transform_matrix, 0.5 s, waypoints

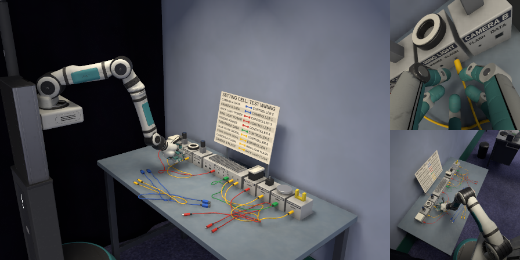R 658 -239 885, 78 10 -62, -61 -8 -79, 31, tips 0 -23 147, 23 -7 146, 14 19 146, -14 19 147, -23 -7 147. Base. Camera -487 -1811 1748, 59 73 -34, 78 -63 0
matrix: 0.132 -0.612 0.780 0.658 -0.991 -0.083 0.102 -0.239 0.002 -0.786 -0.618 0.885; gripper: 0.031; thumb: 0.000 -0.023 0.147; index: 0.023 -0.007 0.146; middle: 0.014 0.019 0.146; ring: -0.014 0.019 0.147; little: -0.023 -0.007 0.147
base: 0.000 0.000 0.000

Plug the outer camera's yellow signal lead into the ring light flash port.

matrix: 0.000 -0.454 0.891 0.667 -1.000 -0.001 0.000 -0.242 0.001 -0.891 -0.454 0.885; index: 0.023 -0.008 0.146; ring: -0.014 0.019 0.146
